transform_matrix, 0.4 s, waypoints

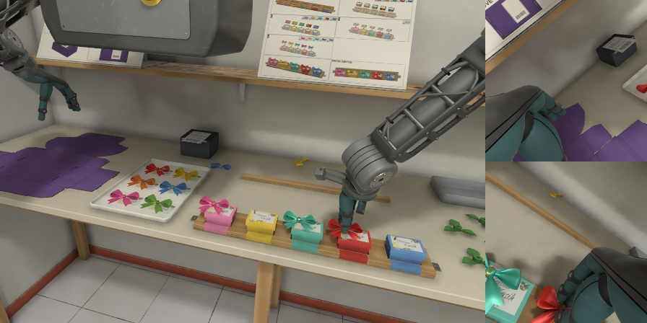R 146 -389 61, -4 -2 -100, 100 1 -4, 7, tips 14 31 124, 23 52 125, 7 55 125, -10 43 55. L 145 474 206, 1 -1 -100, -100 2 -1, 96, tips 15 12 123, 21 -106 124, 4 -106 125, -13 -107 122. Base. Camera -491 -363 476, 85 32 -41, 37 -93 5
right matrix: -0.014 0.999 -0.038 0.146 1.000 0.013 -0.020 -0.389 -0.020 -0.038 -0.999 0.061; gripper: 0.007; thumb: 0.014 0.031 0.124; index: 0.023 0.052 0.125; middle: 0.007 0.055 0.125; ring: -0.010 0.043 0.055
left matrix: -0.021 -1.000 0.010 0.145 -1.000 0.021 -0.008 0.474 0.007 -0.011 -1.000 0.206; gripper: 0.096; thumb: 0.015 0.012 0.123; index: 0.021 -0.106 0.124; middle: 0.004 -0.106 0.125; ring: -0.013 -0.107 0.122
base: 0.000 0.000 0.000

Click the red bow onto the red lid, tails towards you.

right matrix: -0.024 0.999 -0.034 0.144 1.000 0.024 -0.020 -0.390 -0.020 -0.034 -0.999 0.061; gripper: 0.000; thumb: 0.017 0.051 0.118; index: 0.021 0.043 0.122; middle: 0.006 0.049 0.122; ring: -0.010 0.043 0.056
left matrix: -0.021 -1.000 0.007 0.145 -1.000 0.021 -0.007 0.475 0.007 -0.007 -1.000 0.206
base: -0.001 0.000 0.000
